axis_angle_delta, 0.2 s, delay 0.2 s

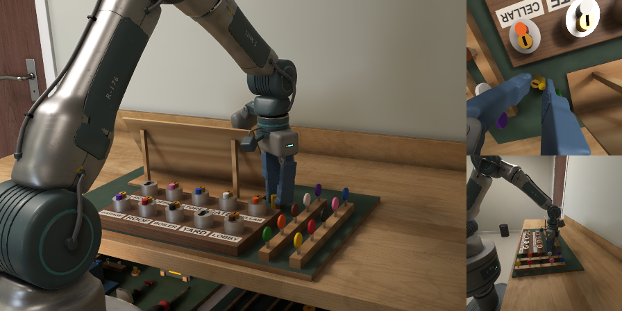R 579 126 38, 0 0 -100, 22 98 0, 24. Camera -228 -723 498, 61 74 -30, 76 -65 -5

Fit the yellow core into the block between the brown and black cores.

position: -0.7 0.1 3.9; rotation: 0.00 0.00 1.00 8.2; gripper: 0.0
